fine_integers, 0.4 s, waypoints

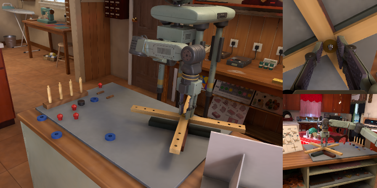R 620 442 98, 0 0 -100, -2 100 0, 29. Base. Camera 1354 914 556, -64 -65 -41, -72 69 4
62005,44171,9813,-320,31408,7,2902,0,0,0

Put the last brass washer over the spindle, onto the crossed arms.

62097,44431,9613,-321,31406,-19,0,-1,-16,-3
